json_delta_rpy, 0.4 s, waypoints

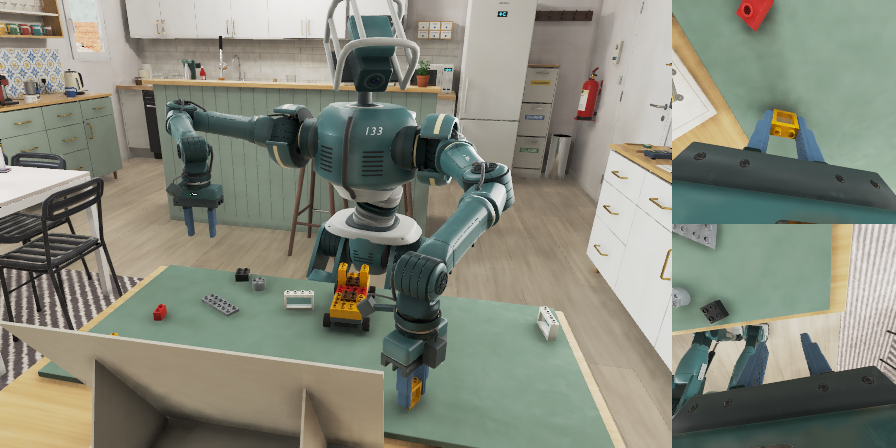R 360 -306 108, 0 0 -100, 28 -96 0, 46. L 619 311 34, -1 1 -100, -94 35 1, 31. Base. Camera 1196 424 546, -86 -37 -36, -40 92 1

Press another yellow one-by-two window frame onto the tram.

{"right": {"position": {"x": -0.2, "y": 0.3, "z": 0.2}}, "left": {"position": {"x": -4.5, "y": -3.7, "z": 18.0}, "rotation": {"roll": 0.0, "pitch": 0.0, "yaw": 0.5}, "grip": 0.18}}
